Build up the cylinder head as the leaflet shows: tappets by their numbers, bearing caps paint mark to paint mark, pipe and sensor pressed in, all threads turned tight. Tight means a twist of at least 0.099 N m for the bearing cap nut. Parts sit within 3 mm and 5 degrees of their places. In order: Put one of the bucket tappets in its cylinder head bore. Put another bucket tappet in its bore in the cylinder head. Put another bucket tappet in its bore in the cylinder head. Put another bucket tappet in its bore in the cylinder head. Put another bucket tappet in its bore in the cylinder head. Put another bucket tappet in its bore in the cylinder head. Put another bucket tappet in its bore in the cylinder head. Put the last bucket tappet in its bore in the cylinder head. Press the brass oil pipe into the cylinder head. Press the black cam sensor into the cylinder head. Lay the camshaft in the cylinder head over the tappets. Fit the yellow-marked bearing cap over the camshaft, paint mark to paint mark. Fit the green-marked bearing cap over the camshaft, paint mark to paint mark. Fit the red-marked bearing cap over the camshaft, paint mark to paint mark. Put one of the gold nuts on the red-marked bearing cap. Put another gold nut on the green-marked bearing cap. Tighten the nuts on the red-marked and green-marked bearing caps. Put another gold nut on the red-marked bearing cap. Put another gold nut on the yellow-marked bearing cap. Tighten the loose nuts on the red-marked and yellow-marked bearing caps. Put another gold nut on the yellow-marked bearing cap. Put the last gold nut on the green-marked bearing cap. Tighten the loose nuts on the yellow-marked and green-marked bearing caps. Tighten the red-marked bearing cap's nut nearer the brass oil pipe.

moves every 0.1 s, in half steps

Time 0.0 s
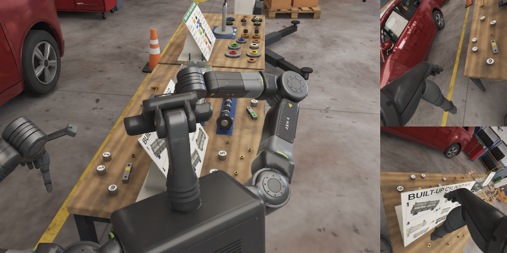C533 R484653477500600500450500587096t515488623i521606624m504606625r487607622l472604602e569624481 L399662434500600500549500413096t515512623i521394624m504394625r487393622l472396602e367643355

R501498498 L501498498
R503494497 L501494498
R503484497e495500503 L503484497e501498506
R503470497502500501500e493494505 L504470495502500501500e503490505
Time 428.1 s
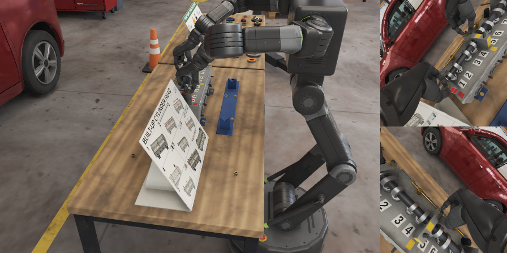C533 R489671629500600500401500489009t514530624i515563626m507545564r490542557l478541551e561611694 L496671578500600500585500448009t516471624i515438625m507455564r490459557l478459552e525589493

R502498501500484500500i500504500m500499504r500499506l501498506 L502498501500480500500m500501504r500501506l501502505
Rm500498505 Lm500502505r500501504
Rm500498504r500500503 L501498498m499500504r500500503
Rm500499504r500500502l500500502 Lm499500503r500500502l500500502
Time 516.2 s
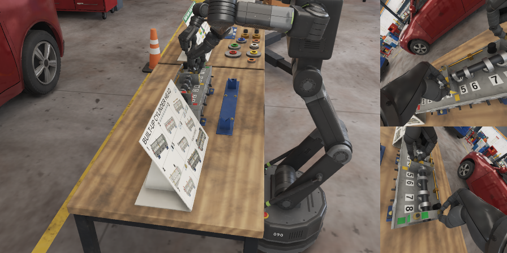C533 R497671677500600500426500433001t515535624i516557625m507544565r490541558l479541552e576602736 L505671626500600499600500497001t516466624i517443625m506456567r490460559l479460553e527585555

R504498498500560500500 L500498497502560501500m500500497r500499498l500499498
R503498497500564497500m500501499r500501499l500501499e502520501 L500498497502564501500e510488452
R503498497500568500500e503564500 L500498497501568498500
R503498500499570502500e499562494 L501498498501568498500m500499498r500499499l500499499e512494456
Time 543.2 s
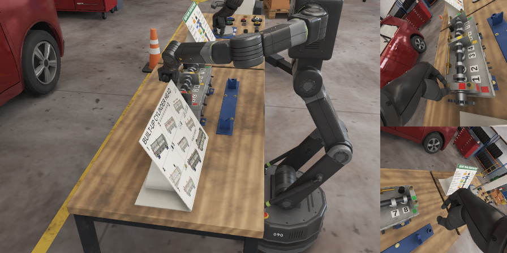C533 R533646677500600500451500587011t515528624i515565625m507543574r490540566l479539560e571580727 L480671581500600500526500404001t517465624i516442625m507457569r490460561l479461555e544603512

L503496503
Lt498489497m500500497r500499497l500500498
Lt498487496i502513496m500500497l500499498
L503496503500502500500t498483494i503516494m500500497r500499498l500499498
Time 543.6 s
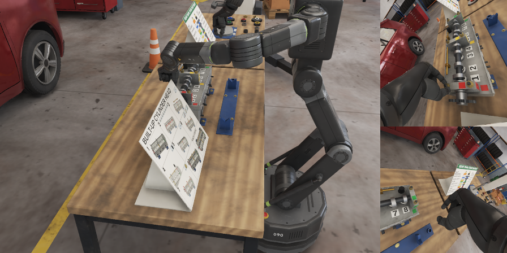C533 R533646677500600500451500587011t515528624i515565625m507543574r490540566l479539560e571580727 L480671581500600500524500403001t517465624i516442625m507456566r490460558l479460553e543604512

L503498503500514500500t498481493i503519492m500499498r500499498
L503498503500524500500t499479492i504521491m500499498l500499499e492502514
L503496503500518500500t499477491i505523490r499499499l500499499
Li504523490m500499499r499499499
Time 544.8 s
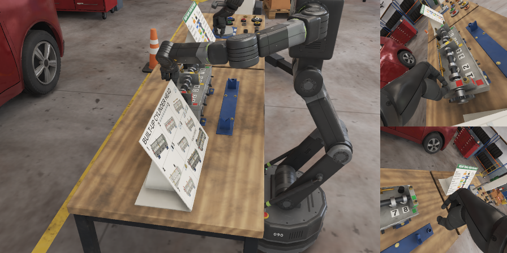C533 R533646677500600500451500587011t515528624i515565625m507543574r490540566l479539560e571580727 L482671582501600500502500400000t517463624i516447624m507455563r489457556l478458551e540605516

hold
Lt499484494i502513494
Lt500495498i501505498
Lt500501500i500499500
Lt500501500i500499500
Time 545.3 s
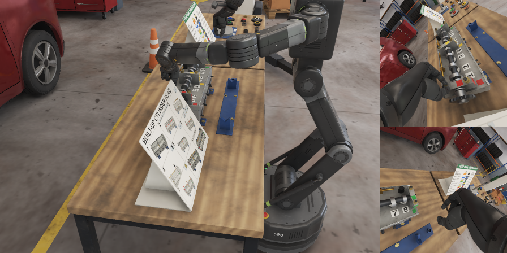C533 R533646677500600500451500587011t515528624i515565625m507543574r490540566l479539560e571580727 L482671582501600500501500400000t518465624i517445624m507455563r489457556l478458551e540605516

Lt499501500i500499500
L496496499t498501499i500499499
Lt497504500i499495500m500501502r500501501l500501501
Lt497505500i499493500m500499504r500501502l500500503
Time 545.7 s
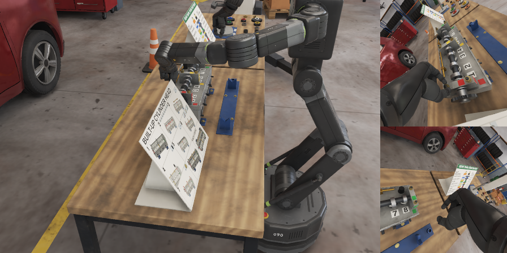C533 R533646677500600500451500587011t515528624i515565625m507543574r490540566l479539560e571580727 L480671582500600500502500400006t518469624i516441624m507455563r490457556l478458551e540605516

Lt496505500i498492501m500500505r500502506l500501504
Lt498502500i499496501m500503505r500501504l501502506
Lm500503505r500501506
Lm499501504r500501505l501500502
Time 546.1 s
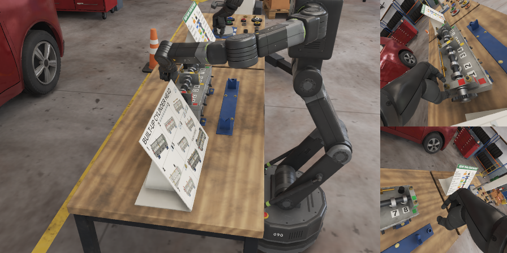C533 R533646677500600500451500587011t515528624i515565625m507543574r490540566l479539560e571580727 L480671582500600500502500400012t515472624i515434626m507457570r490459562l478460557e540605516

Lm499499504r500501503l500500502
L502494501m500500502r500500502
L502480501m500499502
L506462499l501501501
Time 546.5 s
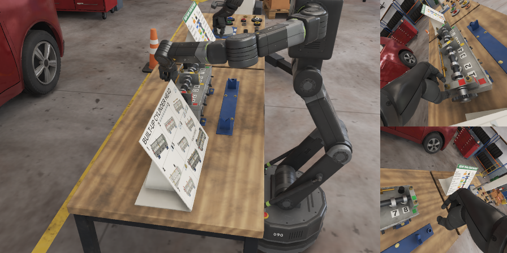C533 R533646677500600500451500587011t515528624i515565625m507543574r490540566l479539560e571580727 L480670582500600500502500400012t515472624i515434626m506457573r490460566l478460559e540605516

L523450493
L541446487
Re500502500 L560446479e539470452
L578448473e550474445
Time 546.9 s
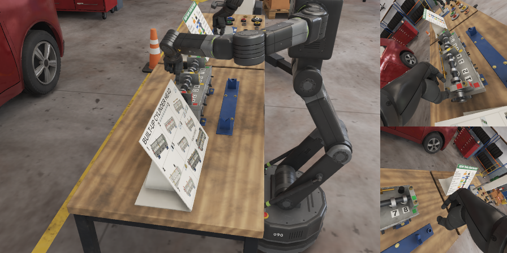C533 R533646677500600500451500587011t515528624i515565625m507543574r490540566l479539560e571580727 L488659579500600500502500400012t514472624i515434626m506456574r490460566l479461560e546599509

L585454471e561480441
R502498501 L585456471
L581460473
L577464475
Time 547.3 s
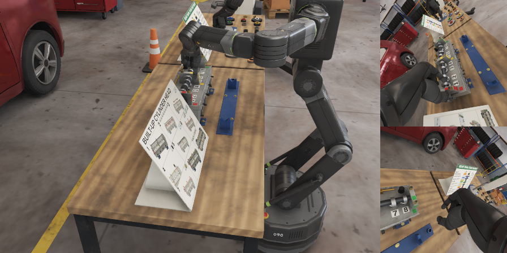C533 R533646677500600500451500587011t515528624i515565625m507543574r490540566l479539560e571580727 L505650572499600500502500400012t514472624i515434626m506456574r490460566l479461560e560597496

L559472481
L541480487
L522488495
hold
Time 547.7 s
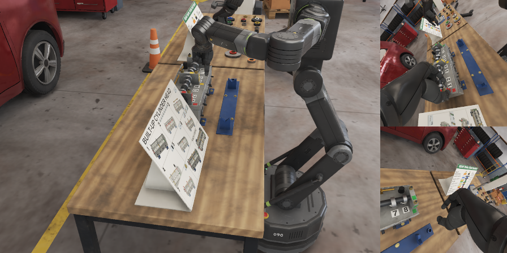C533 R533646677500600500451500587011t515528624i515565625m507543574r490540566l479539560e571580727 L515646569499600500502500400012t514472624i515434626m506456574r490460566l479461560e567597491

hold
hold
hold
hold
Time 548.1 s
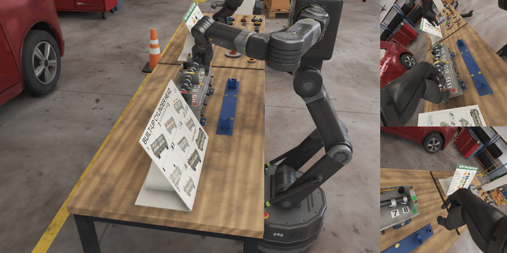C533 R533646677500600500451500587011t515528624i515565625m507543574r490540566l479539560e571580727 L514646569500600500502500400012t514472624i515434626m506456574r490460566l479461560e567597492

hold
hold
hold
hold
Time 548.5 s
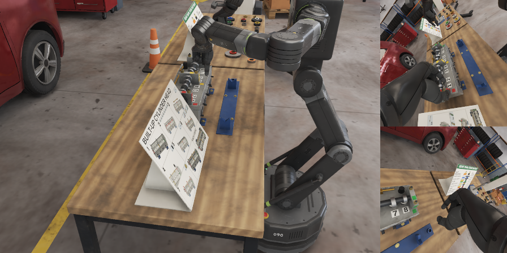C533 R533646677500600500451500587011t515528624i515565625m507543574r490540566l479539560e571580727 L514646569500600500502500400012t514472624i515434626m506456574r490460566l479461560e567597492

hold
hold
hold
hold
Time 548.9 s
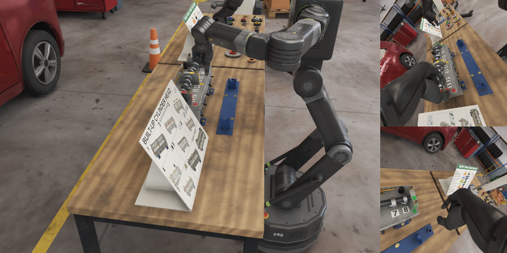C533 R533646677500600500451500587011t515528624i515565625m507543574r490540566l479539560e571580727 L514646569500600500502500400012t514472624i515434626m506456574r490460566l479461560e567597492

done
